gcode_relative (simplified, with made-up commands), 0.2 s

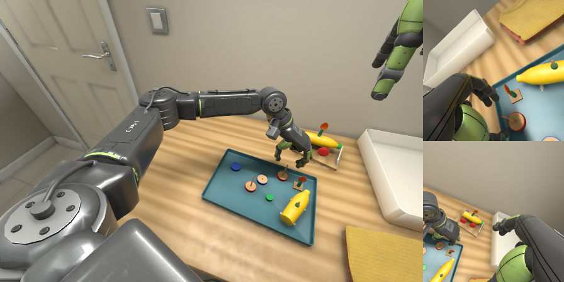R 427 8 1244, 0 0 -100, 100 0 0, 96, tips 15 -12 123, 24 105 124, 6 106 125, -10 40 66, -21 39 60. L 540 79 897, 0 1 -100, -33 94 1, 48, tips 15 -15 124, 24 -78 125, 6 -78 125, -10 -40 66, -21 -40 60. Base. Camera 88 51 1349, 57 44 -70, 61 -79 0

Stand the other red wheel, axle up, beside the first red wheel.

T2 G91 G1 X-0.1 Y-0.4 Z-10.1 A0.0 B0.0 C0.0 S47.9
